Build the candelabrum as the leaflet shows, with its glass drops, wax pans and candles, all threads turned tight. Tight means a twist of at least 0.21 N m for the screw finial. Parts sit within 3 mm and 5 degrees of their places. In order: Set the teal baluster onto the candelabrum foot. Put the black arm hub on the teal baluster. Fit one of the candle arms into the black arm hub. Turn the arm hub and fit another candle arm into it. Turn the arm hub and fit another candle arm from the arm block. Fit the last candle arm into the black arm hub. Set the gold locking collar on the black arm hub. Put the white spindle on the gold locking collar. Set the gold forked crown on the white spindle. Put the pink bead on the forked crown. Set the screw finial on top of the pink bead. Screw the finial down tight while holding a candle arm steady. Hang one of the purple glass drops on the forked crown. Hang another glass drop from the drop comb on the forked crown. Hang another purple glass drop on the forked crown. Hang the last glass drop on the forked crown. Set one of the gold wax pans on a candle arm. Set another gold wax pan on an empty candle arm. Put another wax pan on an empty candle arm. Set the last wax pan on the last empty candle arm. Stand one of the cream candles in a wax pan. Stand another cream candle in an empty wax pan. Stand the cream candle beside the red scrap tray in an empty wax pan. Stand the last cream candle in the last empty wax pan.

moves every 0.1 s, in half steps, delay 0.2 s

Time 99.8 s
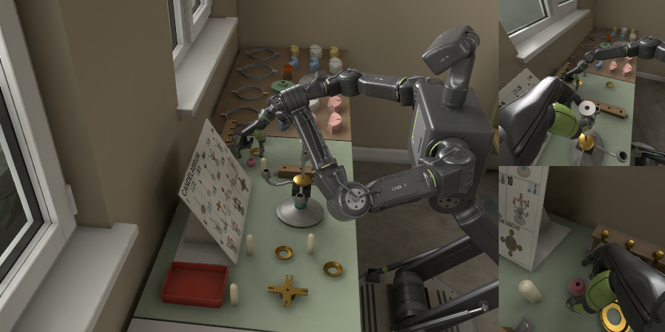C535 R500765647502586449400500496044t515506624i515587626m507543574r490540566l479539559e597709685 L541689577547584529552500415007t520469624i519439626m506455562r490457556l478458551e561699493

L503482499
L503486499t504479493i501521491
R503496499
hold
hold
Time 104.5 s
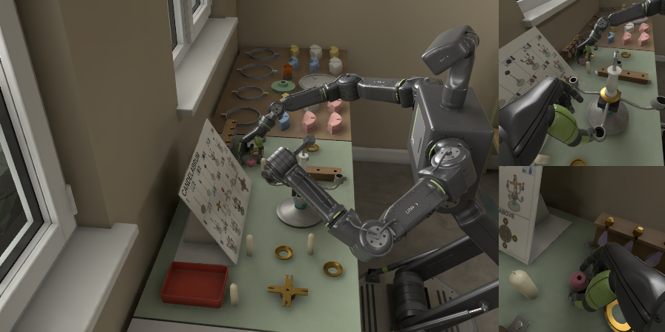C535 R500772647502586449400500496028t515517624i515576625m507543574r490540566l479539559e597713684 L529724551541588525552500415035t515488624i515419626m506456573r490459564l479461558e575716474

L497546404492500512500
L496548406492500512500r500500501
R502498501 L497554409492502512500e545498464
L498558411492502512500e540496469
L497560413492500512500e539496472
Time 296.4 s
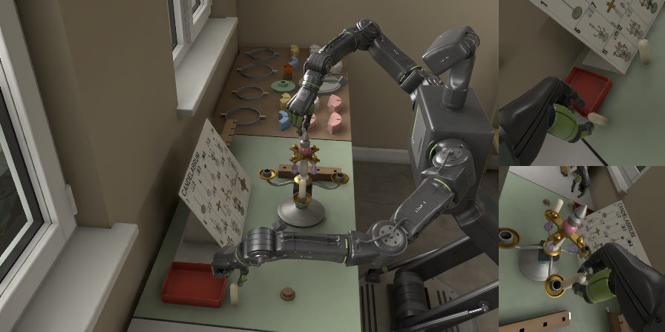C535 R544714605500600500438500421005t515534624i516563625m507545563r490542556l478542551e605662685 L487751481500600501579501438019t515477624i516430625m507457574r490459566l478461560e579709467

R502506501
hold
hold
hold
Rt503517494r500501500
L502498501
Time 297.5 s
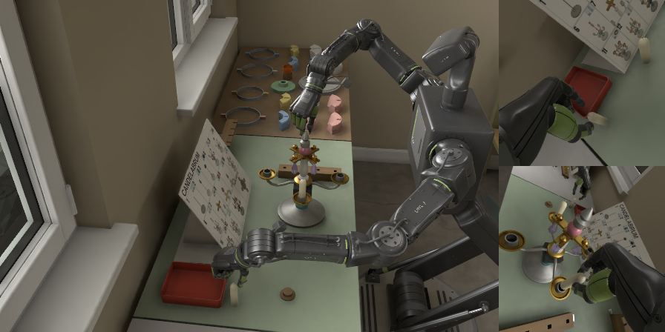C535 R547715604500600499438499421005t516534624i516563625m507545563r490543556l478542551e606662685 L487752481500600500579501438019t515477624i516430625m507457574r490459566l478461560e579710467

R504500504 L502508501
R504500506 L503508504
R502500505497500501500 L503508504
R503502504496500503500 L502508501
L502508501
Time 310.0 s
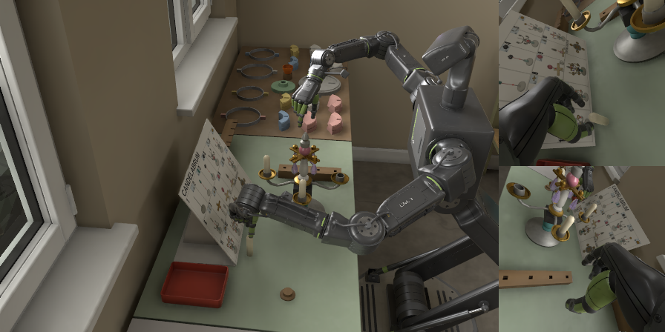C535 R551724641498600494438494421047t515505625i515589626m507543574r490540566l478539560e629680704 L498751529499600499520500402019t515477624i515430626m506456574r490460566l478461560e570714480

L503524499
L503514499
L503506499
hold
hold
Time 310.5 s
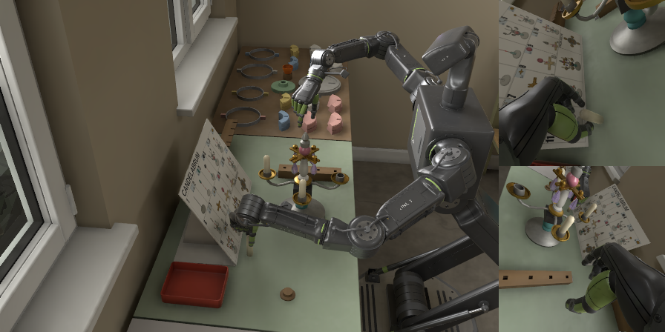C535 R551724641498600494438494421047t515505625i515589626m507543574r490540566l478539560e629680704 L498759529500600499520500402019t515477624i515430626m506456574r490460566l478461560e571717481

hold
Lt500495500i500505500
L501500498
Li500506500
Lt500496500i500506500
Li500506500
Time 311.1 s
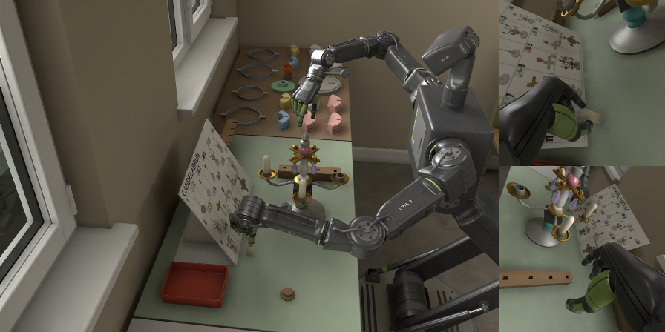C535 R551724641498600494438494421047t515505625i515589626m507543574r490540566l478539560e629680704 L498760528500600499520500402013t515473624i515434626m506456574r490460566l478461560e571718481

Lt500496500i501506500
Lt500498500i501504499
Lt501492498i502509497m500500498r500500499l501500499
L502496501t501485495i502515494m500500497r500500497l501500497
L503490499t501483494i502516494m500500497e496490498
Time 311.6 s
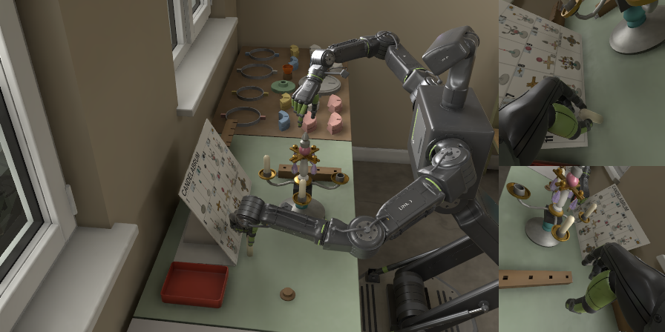C535 R551724641498600494438494421047t515505625i515589626m507543574r490540566l478539560e629680704 L498760529499600499520500402008t515471625i516439626m506456574r490460566l478461560e571718481

L507474499t502482494i503517494m500500497r500500497l501500497
L519458498500502500500i503516494m500500497r500500497l501500497
L549448496501508498500m500500497
L576444491500512500500t502483495i502517494m500500497r500500497l500500498
L590446490500512500500
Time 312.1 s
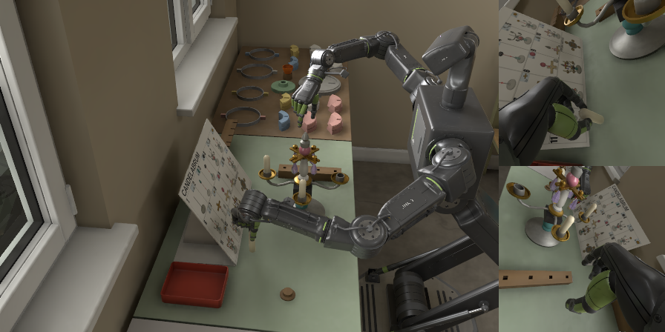C535 R551724641498600494438494421047t515505625i515589626m507543574r490540566l478539560e629680704 L501754529500600499519500402006t515469624i517440625m506456569r490460561l480461555e572715479

L595446490501514498500m500500497r500499497l500499498
L594446491501514498500e544478448
L593446493501514498500m500500497
L593446498501514498500r499499498l500499499
L593446507501516498500
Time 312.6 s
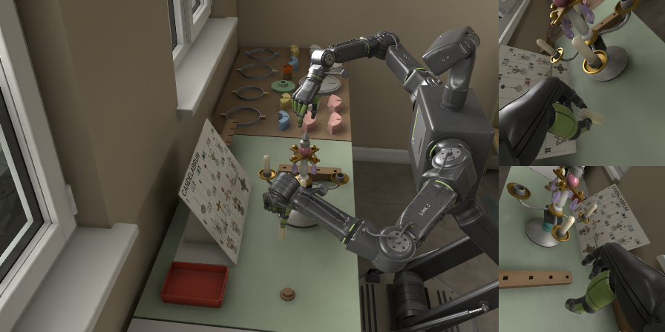C535 R551724641498600494438494421047t515505625i515589626m507543574r490540566l478539560e629680704 L525740526500600500507500400006t515469624i517440626m507456565r491459558l479460552e583712464

L591448519501516498500
L586448534501516498500t503483495m500499499r500498499l500499499
L578450550500516500500
L570454565500516500500
L561460578501516498500e457490532
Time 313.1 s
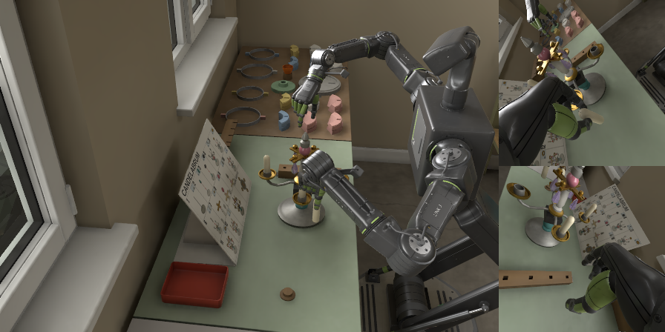C535 R551724641498600494438494421047t515505625i515589626m507543574r490540566l478539560e629680704 L549726531500600500493500400007t515469624i517440626m507455563r490457556l478459551e591707456

L553466585501516498500
L543470591501514498500
L540474594501514498500
L539474596500514500500
L537474590500512500500
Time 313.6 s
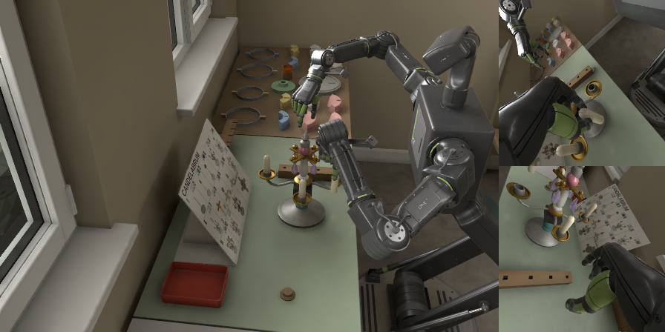C535 R551724641498600494438494421047t515505625i515589626m507543574r490540566l478539560e629680704 L563716553500600500478500402007t516469624i517440626m507455563r490457556l478458551e579705466

R503496499 L530486573502510501500
L523500552502508501500
L514508525
L506510505
hold
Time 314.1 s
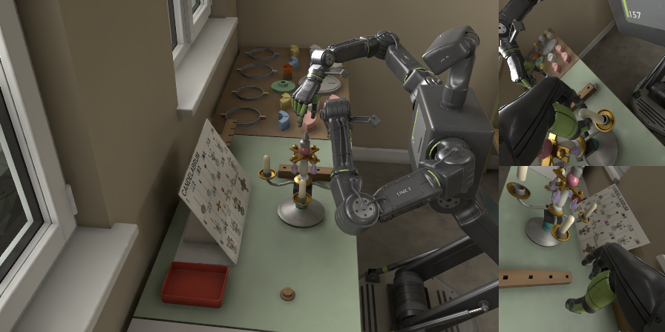C535 R551724641498600494438494421047t515505625i515589626m507543574r490540566l478539560e629680704 L571714573500600499469499405007t516469624i517440626m507455563r490457556l478458551e565702485

L499502497
hold
L501498498
hold
L504500497502500501500
L504504497504500504500
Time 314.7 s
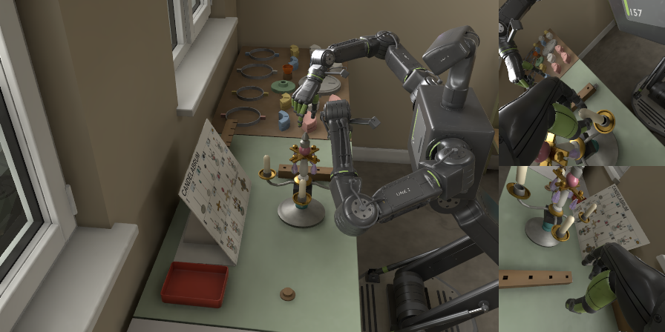C535 R551724641498600494438494421047t515505625i515589626m507543574r490540566l478539560e629680704 L571715573500600500469500405007t516469624i517440626m507455563r490457556l478458551e565703486

L504506496504500504500
L506504496504500504500
L504506497
L501506498
L501508498e503500495
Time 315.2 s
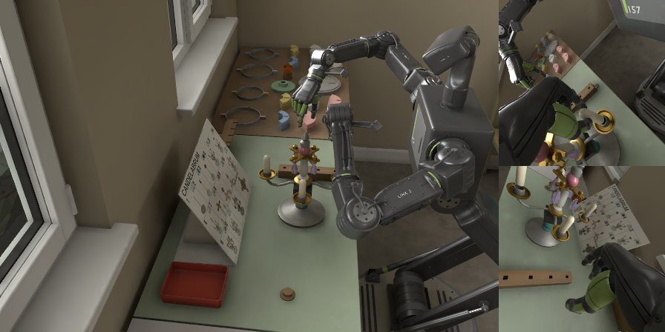C535 R551724641498600494438494421047t515505625i515589626m507543574r490540566l478539560e629680704 L572716573497600503469502405007t516469624i517440626m507455563r490457556l478458551e566705484

L501510498
L501510498
L503510499
L503508499
L503508499
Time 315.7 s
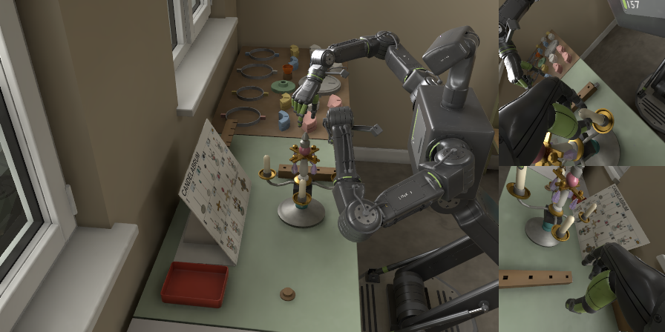C535 R551724641498600494438494421047t515505625i515589626m507543574r490540566l478539560e629680704 L572719573497600503469502405007t516469624i517440626m507455563r490457556l478458551e567706483

L501510498
L501510498t504483495
L501508498
L502508496
hold
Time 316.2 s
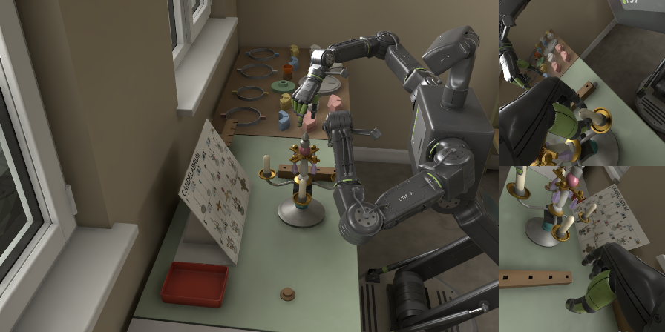C535 R551724641498600494438494421047t515505625i515589626m507543574r490540566l478539560e629680704 L572722573497600503469502405007t516469624i517440626m507455563r490457556l478458551e568707482

hold
Lt501483495
hold
Lt500487496i501513495
Lt500496499i500505499
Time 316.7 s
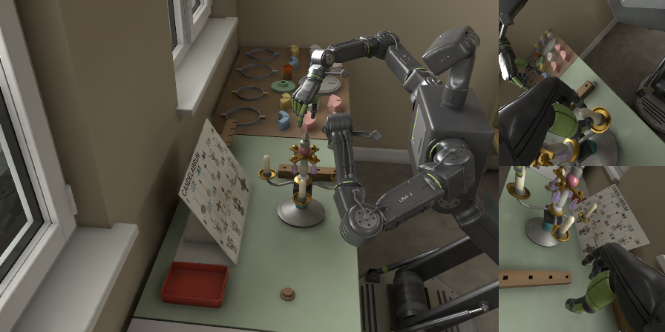C535 R551724641498600494438494421047t515505625i515589626m507543574r490540566l478539560e629680704 L572723573497600503469502405007t518469624i517440626m507455563r490457556l478458551e568708482

Lt500501500i500499500
Lt501503500i501497500
L501494498t500505500i500495500
L501476498t499517500i500482499m500502503r500502504l500501504
L500460491500498500500t498519500i499478500m500501503r500501503l500501503
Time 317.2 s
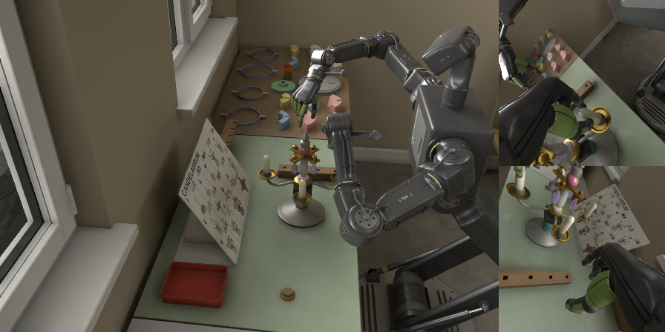C535 R551724641498600494438494421047t515505625i515589626m507543574r490540566l478539560e629680704 L572723573497600503469502405011t518472624i516437626m507455563r490457556l478458551e568708482

L489454461500492500500t498514500i499484500m500501509r500502507l501502505
L478458428500484500500i499493500m500501507r500501504l500500503
L473470408501480498500m500500506r500500504l500500503
L471482402499478497500m500500503r500500502l500500502
L470500404498478499500r500500502
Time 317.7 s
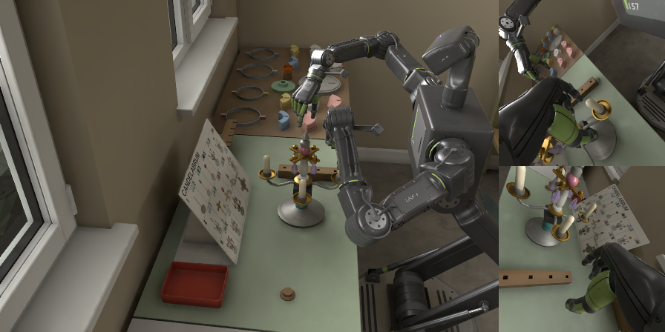C535 R551724642498600494438494421047t515505625i515589626m507543574r490540566l478539560e629680704 L568713563497600503477502403039t516490625i515416626m507457571r490459562l478460556e571704476

L469514406498478499500r500500502l500500501e573498431
L469522406498480499500r500500502l500500501e577494436
L471524407498480499500r500501501
L471524407500480500500r500501501
L471524407500480500500l501501501
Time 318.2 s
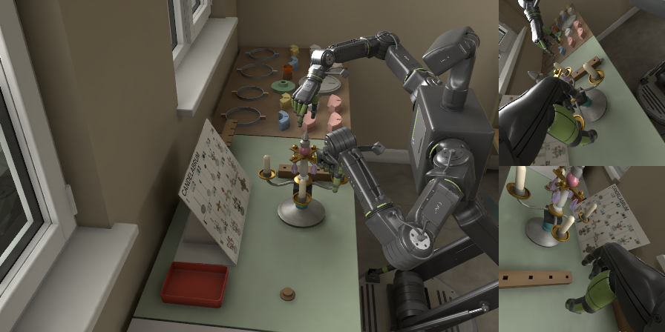C535 R551724641498600494438494421047t515505625i515589626m507543574r490540566l478539560e629680704 L559716537498600502497502400039t516491625i515416626m507457574r490459566l478460558e589703457

L471524407498478499500
L471522411498480499500
L476518427498484499500
L484514447498488499500
L493506474
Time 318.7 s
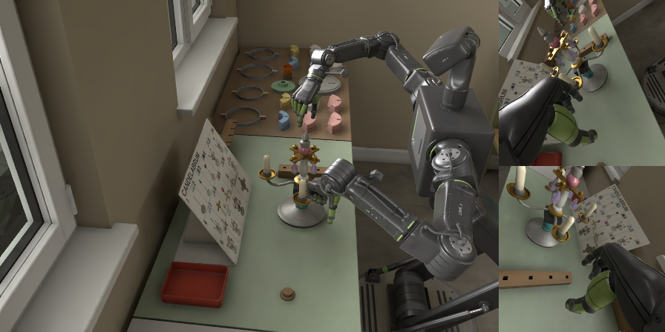C535 R551724641498600494438494421047t515505625i515589626m507543574r490540566l478539560e629680704 L550723512498600502516502401039t516491625i515416626m507457574r490460566l479461559e608700447

L499500493500498500500
hold
hold
hold
hold
L501498503
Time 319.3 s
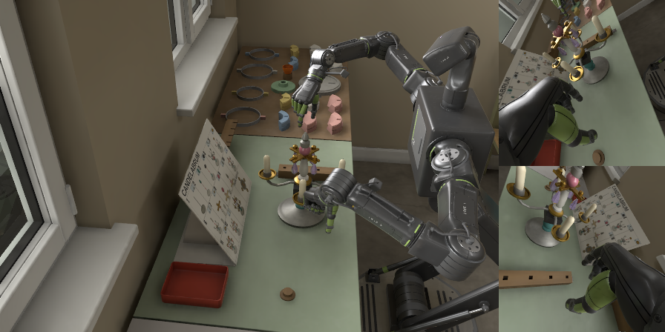C535 R551724641498600494438494421047t515505625i515589626m507543574r490540566l478539560e629680704 L549725507499600501520502402039t516491625i515416626m507457574r490460566l479461559e612698445

hold
hold
hold
hold
hold
hold
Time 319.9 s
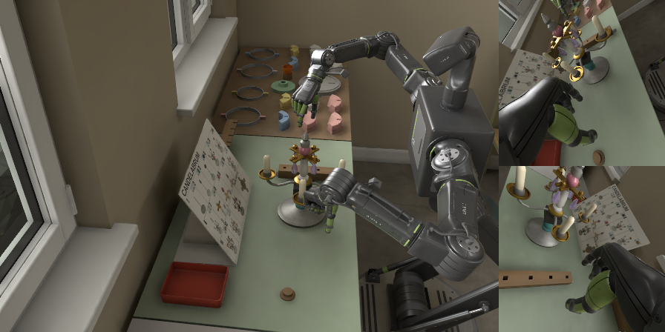C535 R551724641498600494438494421047t515505625i515589626m507543574r490540566l478539560e629680704 L549725507499600501520502402039t516491625i515416626m507457574r490460566l479461559e612698445

hold
hold
hold
hold
hold
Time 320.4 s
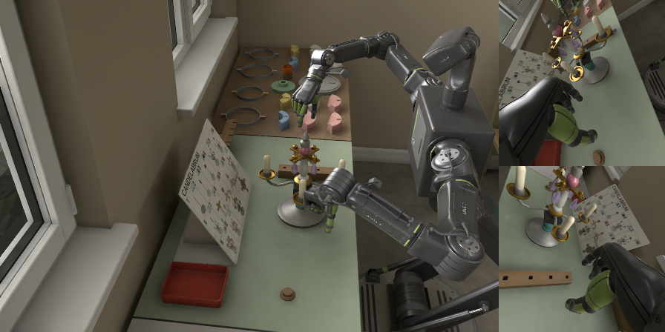C535 R551724641498600494438494421047t515505625i515589626m507543574r490540566l478539560e629680704 L549725507499600501520502402039t516491625i515416626m507457574r490460566l479461559e612698445

done
